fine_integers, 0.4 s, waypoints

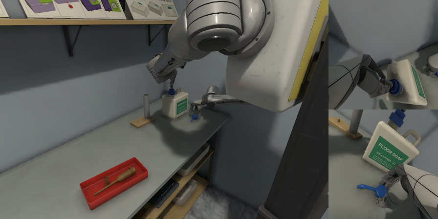R 620 -284 26, 2 0 -100, 100 9 2, 36, tips 14 24 134, 25 76 136, 7 76 136, -11 43 71. L 759 -172 249, 11 5 -99, -64 76 -3, 8, tips 16 -32 134, 17 -66 136, 7 -47 74, -11 -44 66. Base. Camera -183 546 629, 74 -51 -44, -57 -82 0
62013,-28381,2601,21076,23128,206,3555,1420,2409,13429,2542,7593,13571,665,7575,13578,-1078,4320,7127,75912,-17220,24947,-10372,28359,139,788,1558,-3249,13420,1670,-6630,13585,712,-4685,7391,-1082,-4406,6576,0,0,0

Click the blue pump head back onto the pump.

61976,-28384,2554,21080,23127,207,1665,1804,6215,12036,2359,5798,13075,567,5803,12890,-1078,4320,6827,75920,-17191,24372,-10384,28343,127,938,1550,-3119,13454,1664,-6757,13602,712,-4685,7191,-1082,-4506,6476,2,-1,1
